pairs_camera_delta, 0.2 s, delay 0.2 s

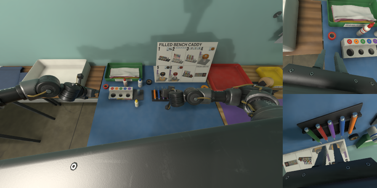R 184 -27 744, 1 -24 97, -100 -5 0, 21. L -315 -21 706, 13 -5 99, 97 23 -12, 28. Camera 702, 0 -51 -86

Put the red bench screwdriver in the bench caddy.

R: position x=+11 y=+9 z=+5 rotation rx=+0.1 ry=+0.0 rz=-2.4 | L: position x=-3 y=+5 z=-2 rotation rx=+0.1 ry=+0.2 rz=-2.6
